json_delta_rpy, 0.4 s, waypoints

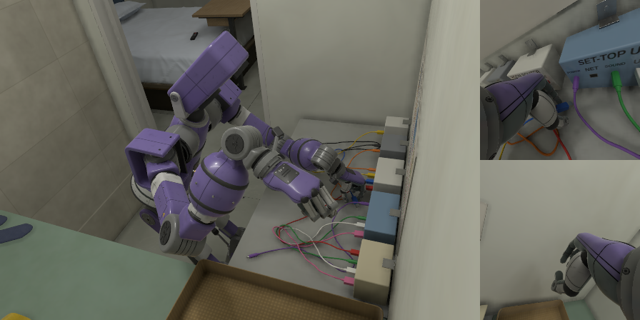R 607 -368 447, 46 -6 -89, 78 -45 43, 10, tips 17 29 107, 18 65 108, 7 43 74, -10 41 66. L 601 109 27, -1 -7 -100, -83 -55 4, 16, tips 15 -25 124, 15 -69 125, 6 -44 74, -10 -40 66. Base. Camera 724 -865 1015, -39 68 -62, 91 38 -15

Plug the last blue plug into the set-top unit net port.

{"right": {"position": {"x": -0.2, "y": 0.2, "z": 0.6}, "thumb": {"thumb_x": -0.1, "thumb_y": -0.8, "thumb_z": -0.4}, "index": {"index_x": -0.1, "index_y": 0.6, "index_z": 0.4}, "middle": {"middle_x": 0.0, "middle_y": 0.1, "middle_z": 0.2}, "ring": {"ring_x": 0.0, "ring_y": 0.1, "ring_z": -0.8}}, "left": {"position": {"x": -3.0, "y": -2.5, "z": 1.1}, "rotation": {"roll": -1.1, "pitch": 1.4, "yaw": 1.6}, "thumb": {"thumb_x": -0.7, "thumb_y": -0.1, "thumb_z": 0.0}, "index": {"index_x": 0.6, "index_y": 0.3, "index_z": 0.0}, "middle": {"middle_x": -0.1, "middle_y": -0.1, "middle_z": -0.1}, "ring": {"ring_x": 0.0, "ring_y": -0.1, "ring_z": -0.5}}}
